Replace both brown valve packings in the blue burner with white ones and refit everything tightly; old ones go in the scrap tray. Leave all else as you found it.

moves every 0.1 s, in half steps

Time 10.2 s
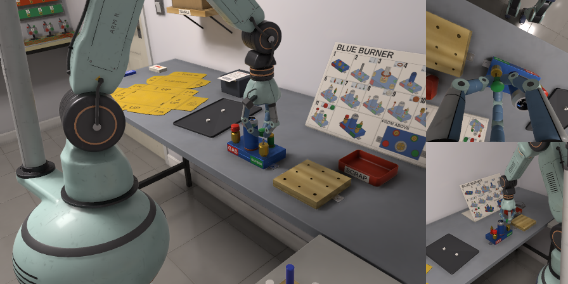C527 R523603475500600500449500586016t500485645i514507645m485510645e465481451

hold
R500500500
hold
hold
R500478500t500536473i457480455m542471453
R502456507t500532478i460482463m538473461
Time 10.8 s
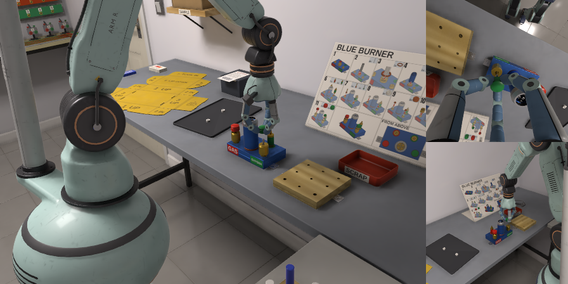C527 R523600475500600500449500586016t500485645i513508645m484510646e464480450

R506446525t500527484i465485472m534475470
R515450548t500521489i471487480m530479477
R524478570t500516493i482489488m527485483
R527514584t500512495i493491495m525493488
R529534586t499511495i497491497m524496489
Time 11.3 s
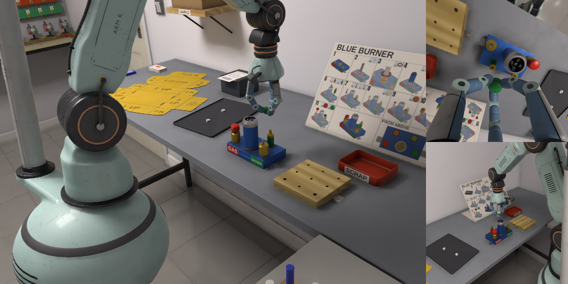C527 R528595492500600500449500586019t500484646i509510644m479506647e465482454

R529540586t499510496i497492498m523496490
R526544586t499509496i493493496m519493491
R526546583t499509496i490495495m515491492
R524554576t499508496
R521562567t499508497i490496495m513491493
